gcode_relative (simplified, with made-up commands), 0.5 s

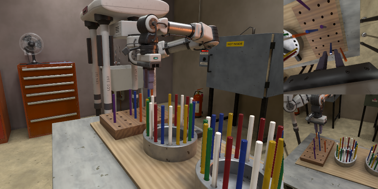R 558 -124 151, 0 0 -100, -100 4 0, 22. Base. Camera 1190 -480 289, -86 45 -23, 46 89 -2

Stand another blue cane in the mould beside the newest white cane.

G91 G1 X-0.2 Y0.1 Z-15.5 A0.0 B0.0 C0.0 S0.5
